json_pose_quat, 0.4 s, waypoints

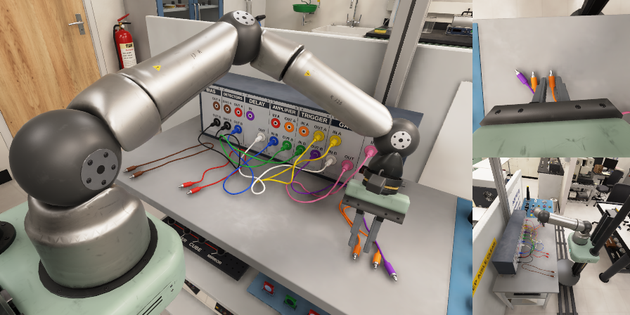R 400 -308 849, -38 -3 -93, -7 100 0, 18. Base. Camera -78 -336 1306, 69 50 -53, 59 -81 1
{"arm": {"position": [0.400, -0.308, 0.849], "rotation": [0.193, 0.037, -0.981, 0.006], "gripper": 0.018}, "base": [0.000, 0.000, 0.000]}

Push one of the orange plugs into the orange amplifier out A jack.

{"arm": {"position": [0.401, -0.308, 0.835], "rotation": [0.191, 0.037, -0.981, 0.007]}}
